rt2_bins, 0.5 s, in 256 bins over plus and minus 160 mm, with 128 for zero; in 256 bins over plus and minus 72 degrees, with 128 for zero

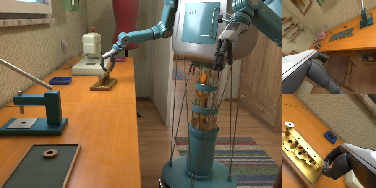R 251 -587 85, 0 0 -100, 75 -66 0, 18, tips 14 29 124, 24 63 125, 7 62 125. L 406 319 270, 0 0 -100, -98 -20 0, 96, tips 15 12 123, 21 -106 124, 4 -106 125. Base. Camera 1171 758 413, -64 -71 -29, -75 66 2

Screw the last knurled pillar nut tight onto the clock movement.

0 128 127 127 127 128 29 245 128 128 128 128 128 128 128 128 128 128 128 128 128 128 128 0 128 128 128 128 128 128 128 128 128 128 128 128
